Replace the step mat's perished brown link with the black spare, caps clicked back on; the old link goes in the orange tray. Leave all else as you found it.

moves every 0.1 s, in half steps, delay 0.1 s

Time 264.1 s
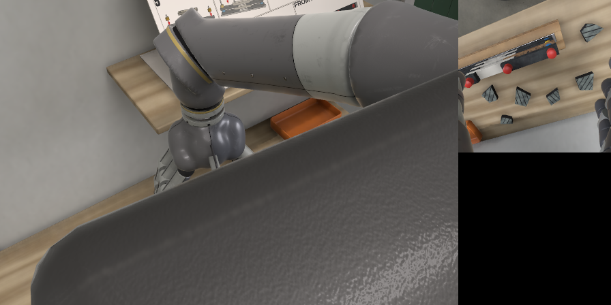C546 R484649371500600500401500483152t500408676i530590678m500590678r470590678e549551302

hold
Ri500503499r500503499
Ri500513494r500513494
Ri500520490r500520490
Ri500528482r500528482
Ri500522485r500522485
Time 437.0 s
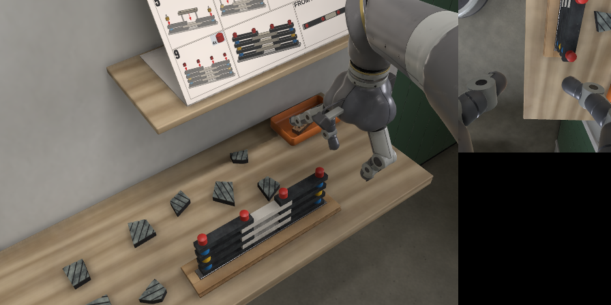C546 R545653394499600502445498584063t500456676i530622659m500542678r470617663e549559297

Rr500505496
Rr500505496
Rr500505496
hold
hold
hold
Rr500502498
hold
hold
hold
Rr500503497
done
